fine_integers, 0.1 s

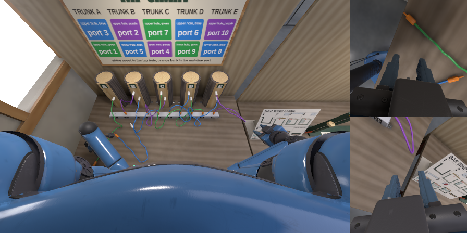R 332 -462 1136, 59 -9 -80, 53 -71 47, 37. L 248 472 989, -29 20 -94, 94 24 -24, 36. Base. Head 0 62. Camera 94 0 1738, 47 0 -88, 0 -100 0
33171,-46231,113625,25237,10000,7822,3660,24824,47241,98923,-17381,-21747,347,3559,0,0,0,4,10813

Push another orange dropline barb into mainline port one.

33176,-46218,113628,25235,9999,7817,3660,23859,48998,98669,-14380,-23407,163,3559,-1,-18,-1,4,10806
